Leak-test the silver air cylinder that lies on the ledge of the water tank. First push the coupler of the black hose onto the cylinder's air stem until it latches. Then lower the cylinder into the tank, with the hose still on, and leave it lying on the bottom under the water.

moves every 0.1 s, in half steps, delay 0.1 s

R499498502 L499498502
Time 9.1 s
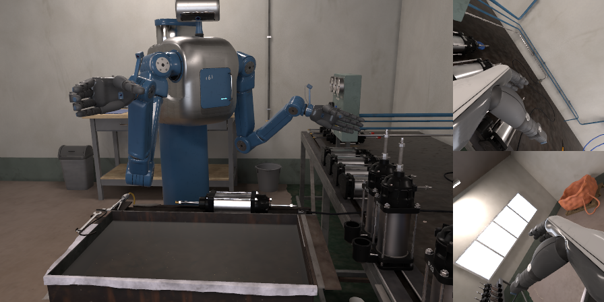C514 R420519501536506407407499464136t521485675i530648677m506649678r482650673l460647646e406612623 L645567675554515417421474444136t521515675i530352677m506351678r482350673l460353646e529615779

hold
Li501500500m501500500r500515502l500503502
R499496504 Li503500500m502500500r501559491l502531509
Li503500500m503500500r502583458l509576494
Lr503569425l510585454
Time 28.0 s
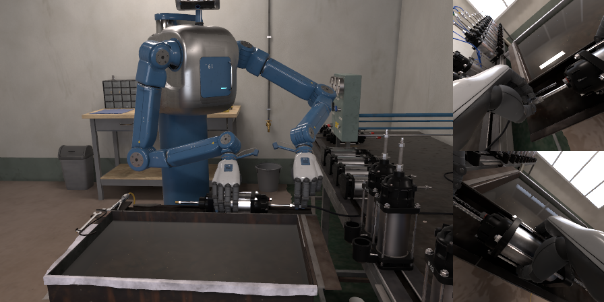C514 R506644597503600497487498401062t523522677i530605678m505606678r483607673l461622655e401606663 L567636588499600500508500600010t521449676i534417678m509419678r486439579l469441572e620546714

R496486501 L508486500t500474490i497514495
R496470501t501530494m501489497 L506472502
R496450501 L504452501
R496432501m501490498r500496499 L503442503
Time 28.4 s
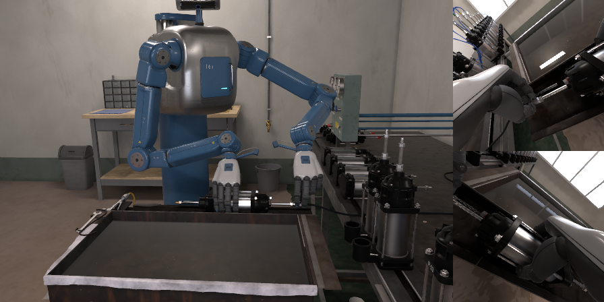C514 R506642597502600497487498401062t524522677i531605678m506606678r483608673l461622655e401606663 L568632588499600500507500600010t520449676i534417678m509419678r486439579l469441572e621545715

R494424500e523502484 L504436501
R496424499 L504440501
R497420497 L506448500e512470493
R496432499 L506460502e510476494
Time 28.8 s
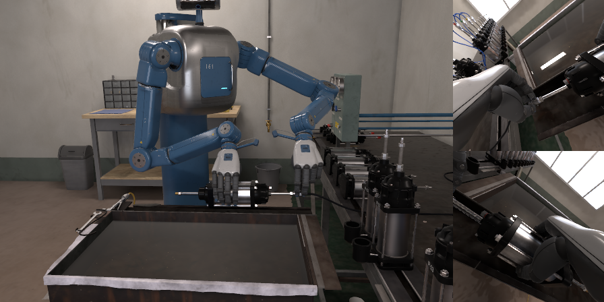C514 R506630597502600497487497401062t524522677i531605678m506606678r483608673l461622655e404607661 L567621588500600500507500600010t520449676i534417678m509418678r486439579l469441572e624540715

R496452499 L506476502e505486495
Le501494496
hold
hold
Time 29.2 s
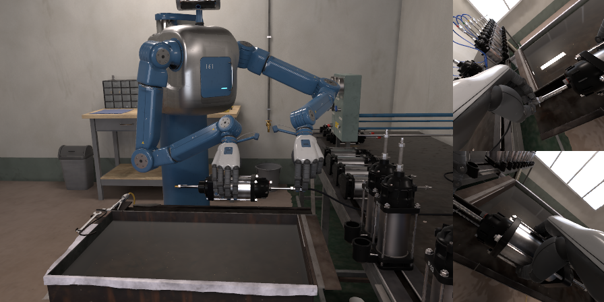C514 R506627598502600497487497401062t524522677i531605678m506606678r483608673l461622655e406607661 L567618588499600500507500600010t520449676i534417678m509418678r486439579l469441572e625538714

hold
R485480485 L493496490
R473480470 L480496474
R455480446 L464496452499498498500
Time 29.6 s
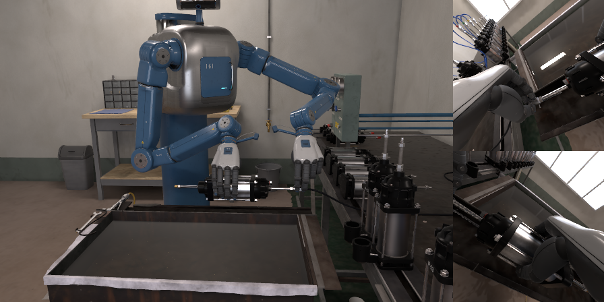C514 R504627595502600497487497401062t524522677i531605678m506606678r483608673l461622655e404606660 L566618585499600500507500600010t520449676i534417678m509418678r486439579l469441572e623539712

R444478432499500498500e460492464 L454498437
R435478421e452488457 L446496428
R434478419e452486455 L442496425501498498500
R432478416e454486458 L443496423
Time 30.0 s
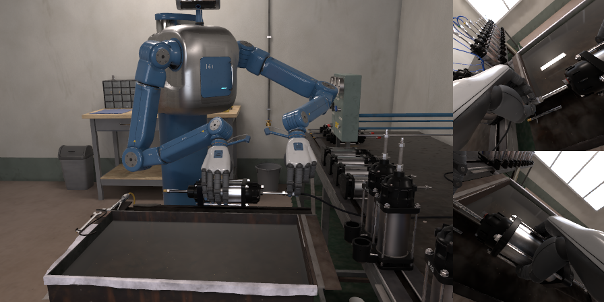C514 R493627581502600498488498401062t525522677i531605678m506606678r483608673l461622655e395604653 L555618572499600501506499600010t520449676i534417678m509418678r486439579l469441572e616542697

R432476418498500499500e454484458 L443496423
R434476419e456482458 L442496425496498499500
R434474419e456482458 L442496425
R434476417e457480461 L442496425496496499500
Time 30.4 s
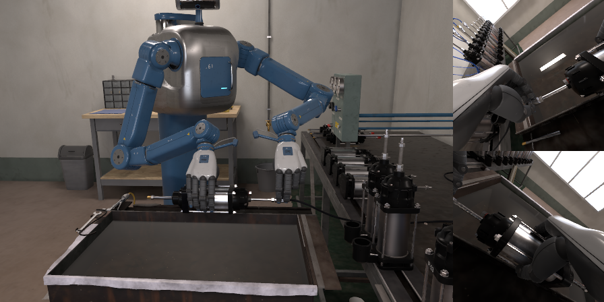C514 R480627565502600499489499401062t525522677i531605678m506606678r483608673l461622655e385600646 L542618556499600502506498600010t520449676i534417678m509418678r486439579l469441572e605543680

R434478417e457478461 L442498425
R436486419496500499500e458476465 L444506426
R437496422e461478470 L447518429
R442516427e466482480 L452536436497498497500t500475490m499514493
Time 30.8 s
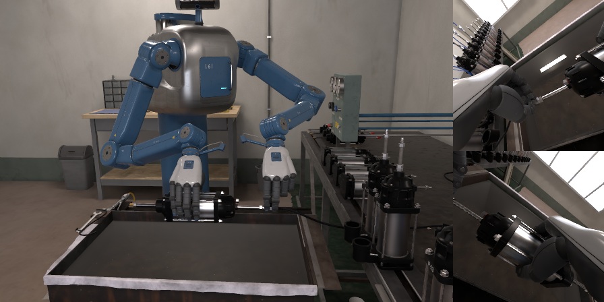C514 R468629549502600499490499401062t525522677i531605678m506606678r483608673l461622655e376596641 L530621541499600502505498600010t520449676i534417678m509419678r486439579l469441572e591544666

R450532436e473484486 L458554444
R461550454e482490497 L470572460
R473556465e491496504 L482580474494498498500
R483556481e500504508 L494580490
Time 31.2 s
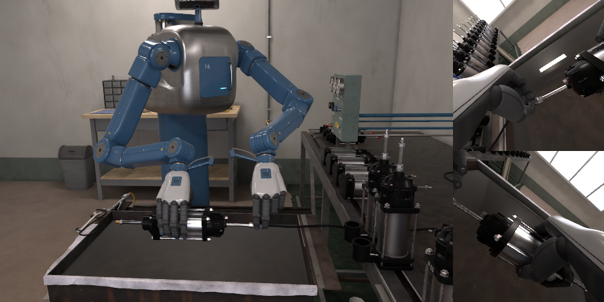C514 R460643539502600499490499400062t524522677i531605678m506606678r483608673l461622655e372593640 L522634531499600503504497600010t520449676i534418678m509419678r486439579l469441572e576549658

R491550489e506506510 L501572498
R495544496t500532494i499482496m500489497r500496500e508506509 L505566504
R496540499e509506507 L507560504
R494540498e510508507 L505558504t504472490i497514495m499515494
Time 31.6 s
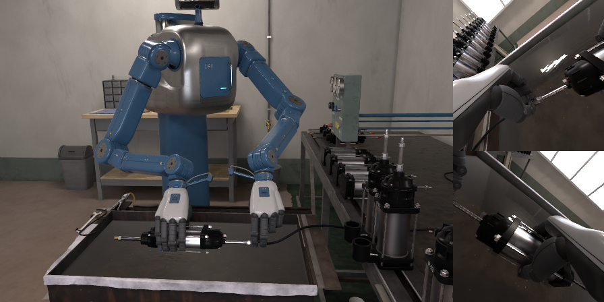C514 R459656538502600498490498401062t524522677i531605678m506606678r483607673l461622655e373595642 L521648530499600501504499600010t520449676i534418678m509419678r486439579l469441572e569554658

R494542498e513508506 L507556504
R496544499e513508506 L507556504
R496546499e513508504 L507556504
R496546499e515508504 L507558504
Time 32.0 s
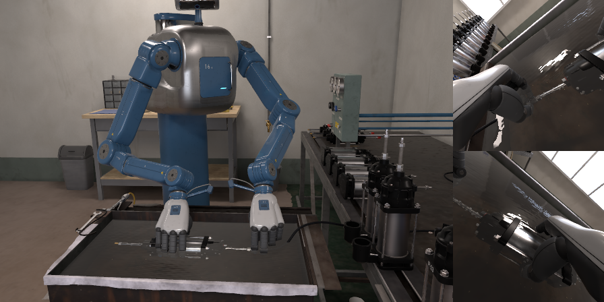C514 R459667538502600497490497401062t524522677i531605678m506606678r483607673l461622655e375596644 L521659530499600501504499600010t520450676i534418678m508419678r486439579l469441572e562558657

R494548500e516508502 L507558506
R496542499e516506502 L507552506
R496536501e514506502 L507544506
R496518501e511504499 L509528507
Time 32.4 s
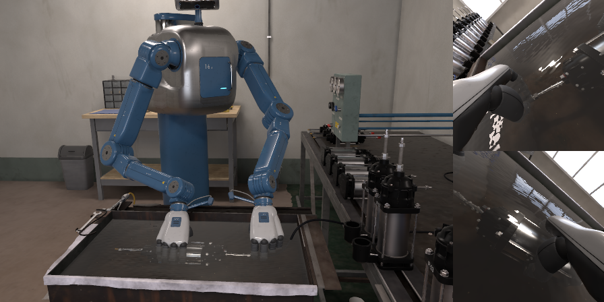C514 R459677538502600497490497401062t524522677i531605678m506606678r483607673l461622655e378597645 L521669530499600501504499600010t520450676i534418678m508419678r486439579l469441572e555561656

Re505502497
hold
hold
L507500504
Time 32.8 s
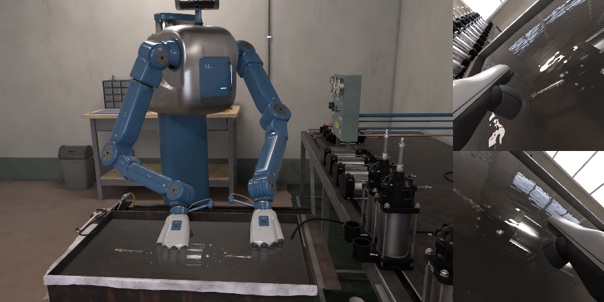C514 R459678538502600497490497401062t524522677i531605678m506606678r483607673l461622655e378597645 L521671530499600500504500600010t520450676i534418678m508419678r486439579l469441572e554561656

R494496498 L507502504
R494500498 L507508504
R496504499 L507512504
R496504501 L507514506
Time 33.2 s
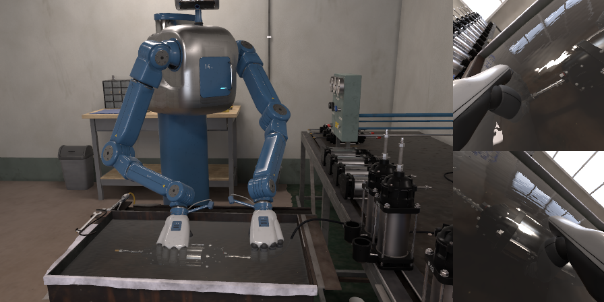C514 R459679538502600497490497401062t524522677i531605678m506606678r483607673l461622655e378598645 L521672530499600500504500600010t520450676i534418678m508419678r486439579l469441572e552562656

R496506501 L509514507
R496506501 L509514507
R496506499 L509514507
R499484502500500500500 L499496504500500500500
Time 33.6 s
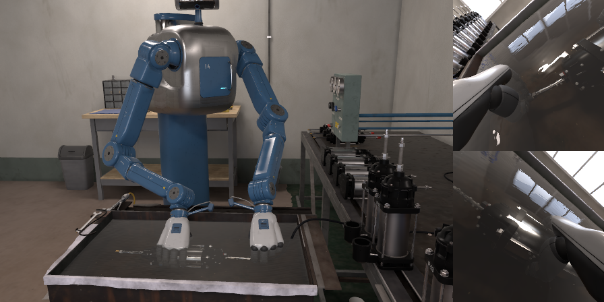C514 R459681538502600497490497401062t524522677i531605678m505606678r483607673l461622655e379598646 L521674530499600500504500600010t520450676i534418678m508419678r486439579l469441572e550562655

R498484501r500496499 L499494504
hold
hold
L502500507
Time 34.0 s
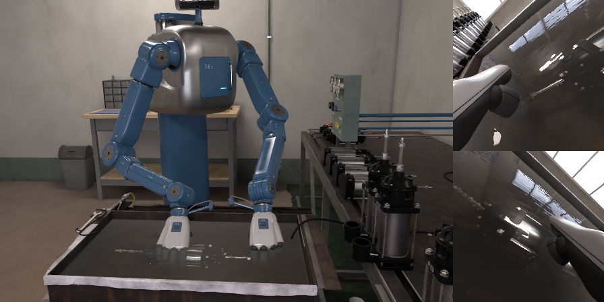C514 R459680538501600497491497401062t524522677i531605678m505606678r482607673l461622655e379598646 L520673529499600500504500600010t520450676i533418678m508419678r486439579l469441572e551562656

hold
R499484502500500500500 L501496504500500500500
hold
hold
